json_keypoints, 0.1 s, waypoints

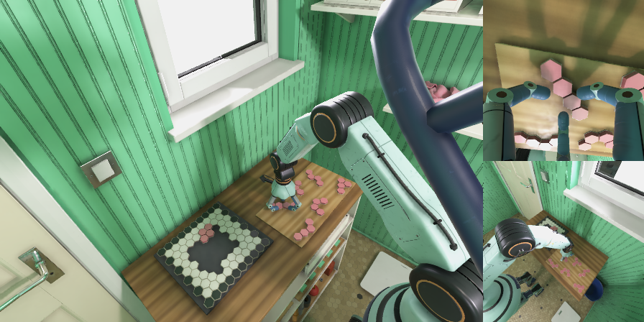R 491 -153 19, -1 0 -100, -34 -94 0, 44, tips 0 -30 133, 26 15 133, -26 15 133. Base. Camera 79 403 872, 57 -50 -65, -71 -69 -9
{"arm": {"points": [492.8, -153.1, 138.7, 502.3, -122.5, 18.6, 480.5, -183.0, 18.7], "thumb": [0.0, -30.2, 132.7], "index": [26.1, 15.2, 132.6], "middle": [-26.0, 15.0, 132.7]}, "base": [0.0, 0.0, 0.000]}

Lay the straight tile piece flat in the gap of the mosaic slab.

{"arm": {"points": [492.6, -153.1, 132.7, 502.0, -122.2, 12.6, 480.9, -183.3, 12.7], "thumb": [0.0, -30.1, 132.7], "index": [26.6, 15.3, 132.4], "middle": [-26.6, 15.2, 132.8]}, "base": [-0.8, -0.2, 0.000]}
